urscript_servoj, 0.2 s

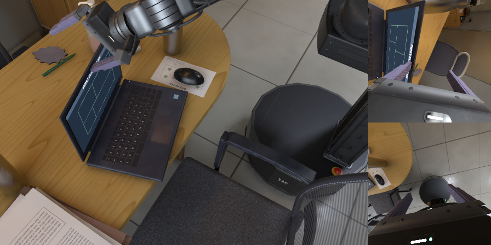R joints -71 19 -35 97 -6 80 37, 392 14 376, 0 0 -100, 0 -100 0, 110. L joints 54 30 6 70 40 24 20, 597 723 276, 77 27 -58, 55 19 81, 110. Torso joints 562. Camera 115 1050 784, 28 -48 -83, -84 -53 2
servoj([-1.2355, 0.3279, -0.6148, 1.6914, -0.0965, 1.3889, 0.6538]) # right
rq_move(0) # right
servoj([0.9491, 0.5319, 0.1127, 1.2257, 0.6945, 0.4110, 0.3432]) # left
rq_move(0) # left
set_torso([0.562])

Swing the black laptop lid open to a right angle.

servoj([0.9502, 0.5360, 0.1191, 1.2241, 0.7001, 0.4030, 0.3368]) # left
